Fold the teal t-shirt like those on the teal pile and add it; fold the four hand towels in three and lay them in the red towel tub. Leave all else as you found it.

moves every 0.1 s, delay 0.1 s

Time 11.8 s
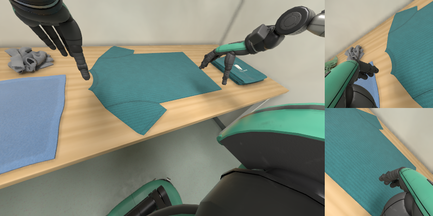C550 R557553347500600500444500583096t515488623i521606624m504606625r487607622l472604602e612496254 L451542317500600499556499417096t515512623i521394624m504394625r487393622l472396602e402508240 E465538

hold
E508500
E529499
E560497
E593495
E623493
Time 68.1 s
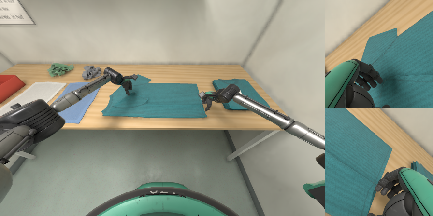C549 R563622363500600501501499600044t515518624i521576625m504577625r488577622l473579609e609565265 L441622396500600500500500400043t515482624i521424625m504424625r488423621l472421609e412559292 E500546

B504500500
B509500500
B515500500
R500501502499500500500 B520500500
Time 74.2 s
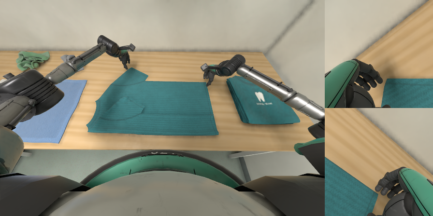C560 R563619366500600500501500600044t515517624i521577625m504577625r488577622l473579609e608561269 L441619399500600500500500400044t515482624i521424625m504424625r488423621l472421609e413556296 E500557

R501510503t500498500 L501511503r500498500l500498500
R501514504 L501515505
R501519505 L502519505
R502521505 L502521506
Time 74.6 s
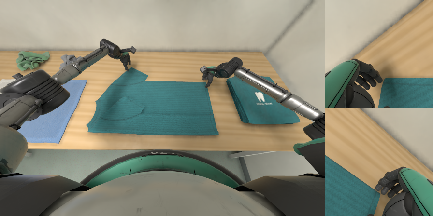C561 R564623367500600500501500600047t515516624i521578625m504578625r488579622l473581609e607563269 L441624401500600500500500400048t515485624i521422625m504422625r487422621l472419609e416557297 E500557

R502520505 L501520506
R501517504 L501517505
R500512503 L501512503
R501507502 L500507502500501500500
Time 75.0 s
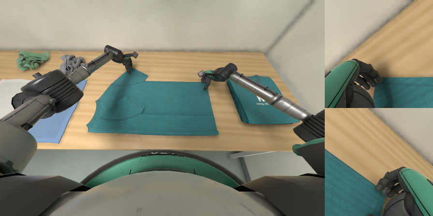C561 R564631369500600500501500600048t515516624i521578625m504579625r488579622l473581609e604566271 L442632403500600500500500400048t515485624i521422625m504422625r487421621l472419609e424559299 E500557

L500502501
L500500500
hold
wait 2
R500501500 L500501500
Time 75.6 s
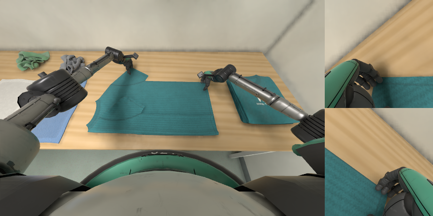C561 R564633370500600500501500600048t515516624i521578625m504579625r488579622l473581609e603567271 L442633403500600500499500400048t515485624i521422625m504422625r487421621l472419609e427559300 E500557

R500502500 L500503500
hold
hold
hold
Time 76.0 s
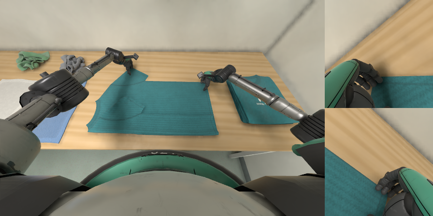C561 R564633370500600500501500600048t515515624i521578625m504578625r488579622l473581609e603567271 L442634403500600500499500400048t515485624i521422625m504422625r487421621l472419609e428559300 E500557

R500502499 L500501500
R500503500 L500502500
R500503500 L500502500
hold
hold
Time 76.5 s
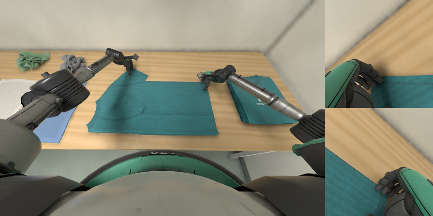C560 R564633370500600500501500600048t515515624i521578625m504578625r488579622l473581609e603567271 L442635404500600500499500400048t515485624i521422625m504422625r487421621l472419609e429559300 E500557

hold
L501501500
Rt500500501 L500502500
Rm499500501 L500502500
hold
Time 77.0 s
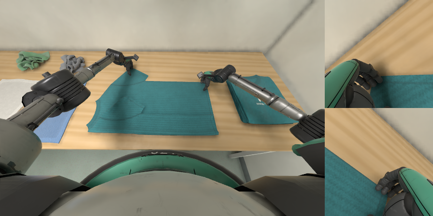C560 R564633370500600500501500600048t515515624i521578625m504578625r488579622l473581609e603567271 L442635403500600500499500400048t515485624i521422625m504422625r487421621l472419609e429559300 E500557

Lt500500501
hold
Rt501500500
R501503498t501506500i500495500m500494500r500495500l500496500 L500502500t500495500i500505500m500504500r500505500l500505500
R501503497 L500502498
R500503496i500495500m501494499r500495500l500496500 L500502497t500495500i500505500m500504501r500505500l500505500
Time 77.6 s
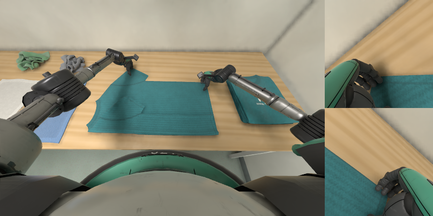C560 R564633370500600500501500600041t515518625i521575625m503574626r488575622l472578609e603567271 L442635403500600500499500400042t515483625i521425625m504425625r488425622l472423609e428560300 E500557

R500503497t500506499i500495500m501494499r500495500l500496500 L500502497t500495500i500505500m500504501r500505500l500505500
R500503497t500506499m500495500r500495500l500496500 L499502497t500495500i500505500m500505500r500505500l500505500
R500503497i500495500m500496500r500495500l500496500 L499502497t501495500i500505500m500506500r500505500l500505500
R500502496t500504500i500495500m500496500r500495500l500496500 L500502497t500495500i500505500m500506500r500505500l500505500
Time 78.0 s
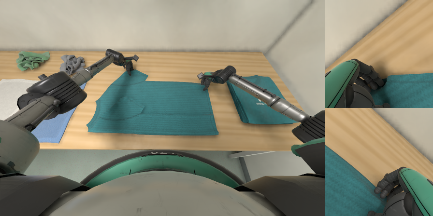C560 R564633369500600500501500600032t515522624i521570625m504568625r488570622l472574609e604567271 L442635402500600500499500400033t515478625i521430625m504429625r488430621l472428609e426560299 E500557

R500502496t500504500i500495500m500495500r500495500l500495500 L500502497t500495500i500505500m500505500r500505500l500505500
R500502496t500503500i500495500r500495500l500495500 L499502496t500494500i500505500m500506500r500505500l500505500
R500502496t500504500i500495500m500495500r500495500l500495500 L499502496t500494500i500505500m500506500r500505500l500505500
R500502496i500495500m500495500r500495500l500494500 L499502497t501494500i500506500m500506500r500505500l500505500
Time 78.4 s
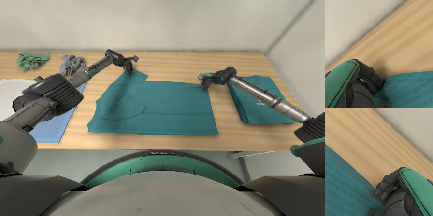C560 R564633367500600500501500600021t515527624i521564625m504563625r488564622l472568609e605567269 L442635401500600500499500400022t515473625i521436626m504436626r488436622l472434609e423561298 E500557

R500502497t500503500i500495500m500495500r500494500l500494500 L499502497t500494500i500506500m500506500r500505500l500505500
R500502497t500503500i500495500m500495500r500494500l500494500 L500502496t500493500i500506500m500506500r500505500l500505500
R500502496i500494500m500495500r500494500l500494500 L500502496t500493500i500506500m500506500r500505500l500505500
R500502496t500503501i500494500m500495500r500494500l500494500 L499502497t500493500i500506500m500506500r500505500l500505500
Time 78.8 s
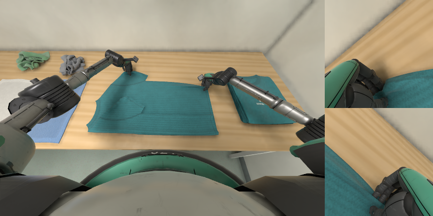C560 R564633366500600501501499600010t515532624i521558626m504556625r488556622l472560610e606566268 L442635399500600500499500400007t515466625i521444626m504444626r487443622l472441609e420562296 E500557

R500502496t500503501i500494500m500495500r500494500l500494500 L499502497t500492499i500507499m500506499r500505500l500505500
R500503496t500504500i500493499m500495500r500494500l501494500 L500502497t500492499i500507499m500506499r500505500l500505500
R500503496t500505500i500493499m500495500r500494499l501494500 L500502497t500491499i500507498m500506499r500505500l500505500
Rt500506500i500493499m500494500l501495500 Lt501493498i500504499m501502499r500505500l500505500
